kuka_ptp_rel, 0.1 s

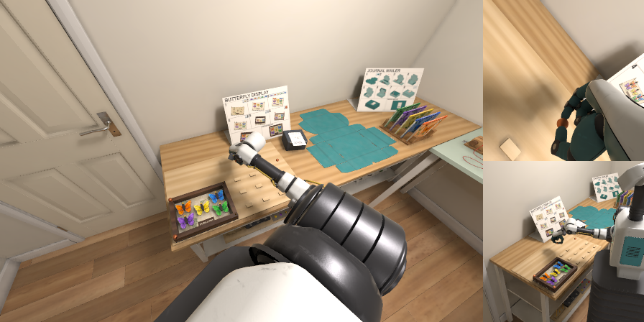R joints 1 38 97 30 -59 12, 457 -448 91, 0 -2 -100, 99 -12 0, 5, tips 17 30 106, 19 57 108, 7 44 65, -10 42 58, -22 41 52. Torso joints 439. Base. Head -46 49. Camera 46 -62 739, 46 -47 -75, -72 -70 0

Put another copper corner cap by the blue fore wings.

PTP_REL {A1 -0.39, A2 -2.44, A3 1.81, A4 -0.86, A5 -1.44, A6 -2.12}
GRIP(1.3)
